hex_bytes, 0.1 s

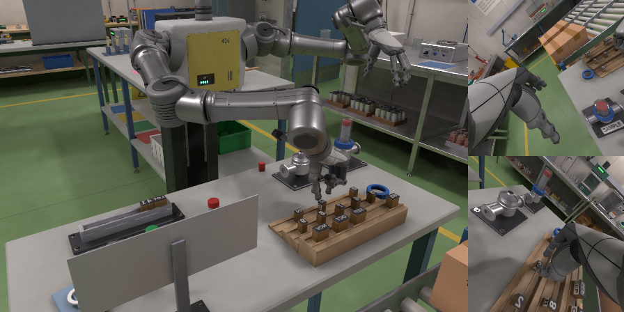R 223 479 780, 0 100 0, 78 0 63, 13, tips 15 30 134, 16 71 135, 7 47 80, -11 43 71. L 452 275 1105, 0 100 0, -56 0 83, 104, tips 9 10 133, 25 -112 135, 7 -113 135, -11 -113 131. Base. Camera 548, 0 44 90, 100 1 0

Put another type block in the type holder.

80180284D800800800E0E800800800800800800800800800800800800800800800800800800000800800800800800800800800800800800800800800800
